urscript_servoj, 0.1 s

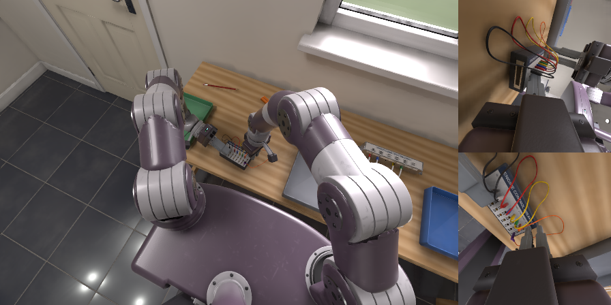R joints -42 47 35 72 0 25 -24, 375 100 53, 0 0 -100, 92 -40 0, 11. L joints 35 78 26 63 -136 -80 101, 347 203 43, -15 -94 -31, -1 -32 95, 0. Torso joints 790. Camera -4 27 844, 39 18 -90, 42 -91 0
servoj([-0.7410, 0.8284, 0.6130, 1.2598, 0.0031, 0.4357, -0.4262]) # right
rq_move(226) # right
servoj([0.6061, 1.3700, 0.4580, 1.1044, -2.3756, -1.3993, 1.7593]) # left
rq_move(255) # left
set_torso([0.790])

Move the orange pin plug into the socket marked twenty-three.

servoj([-0.7502, 0.8450, 0.5982, 1.2388, 0.0022, 0.4559, -0.4094]) # right
servoj([0.5989, 1.3712, 0.4617, 1.1056, -2.3797, -1.3707, 1.7718]) # left
set_torso([0.789])
